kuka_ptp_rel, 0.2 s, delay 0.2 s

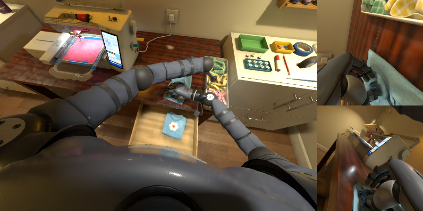R joints 17 31 -43 97 104 -36 -74, 453 8 233, 17 62 -77, 20 74 64, 18, tips 15 30 125, 21 63 125, 4 64 125, -13 64 122, -27 66 109. L joints 64 -14 -82 46 17 -76 38, 644 -74 247, 13 51 -85, -95 32 5, 23, tips 15 -28 124, 21 -66 125, 4 -66 125, -13 -66 122, -28 -68 109. Torso joints 659. Base. Camera 110 11 802, 41 8 -91, 19 -98 0

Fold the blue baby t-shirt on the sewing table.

R: PTP_REL {A1 2.90, A2 4.54, A3 -2.43, A4 4.72, A5 -7.11, A6 0.77, A7 11.58}
R: GRIP(40.0)
L: PTP_REL {A1 1.80, A2 3.32, A3 -0.22, A4 6.29, A5 3.07, A6 -0.83, A7 1.83}
L: GRIP(39.8)
